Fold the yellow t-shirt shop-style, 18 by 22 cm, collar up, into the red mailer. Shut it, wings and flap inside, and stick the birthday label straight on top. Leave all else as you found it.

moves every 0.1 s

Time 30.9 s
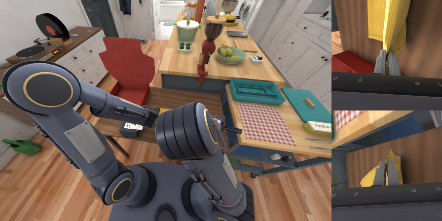C553 R584643335554572543487558419004e510544276 L487644351509582557487558419004e443533293

R498506487502500500500e471522501 L498505488
R498508485503500499500e470525501 L497508484503500500500
R498510482503500499500 L498510483504500500500
R498511482504500499500 L498511483504500500500
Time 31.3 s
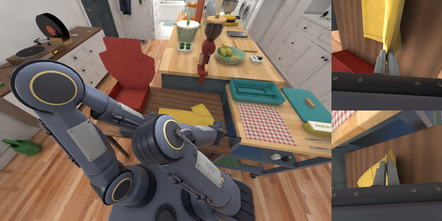C553 R583647329555569547488562422004e497555276 L486648345510579561488562422004e444534295

R498513483504500500500e474533505 L498512483504500500500
R498514485503500500500e482528506 L497513485503500499500
R499515485503500500500e484526507 L498514486503500499500
R499515485e489523507 L498515485
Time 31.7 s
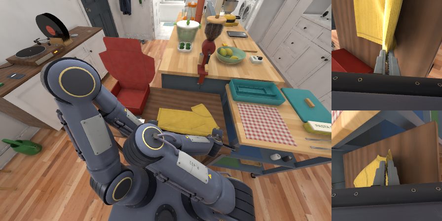C553 R582653323555566550489566425004e488569278 L485654338510576565488565425004e448537303

R499515486e493518508 L499515486
R499516487e495517509 L499516487
R499517488e495517510 L499517488
R498516490e497514509 L498515490
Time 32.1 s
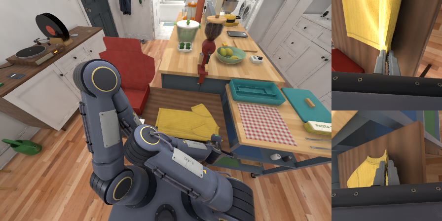C553 R581660318555566550489566425004e485577282 L485661333510576565488565425004e456544314

R499513492e499510509 L498512492e509519524
R500509494e500507508 L499509494e503518521
R500507495e501505505 L500507496e500515516
Re501501503 Le500508508
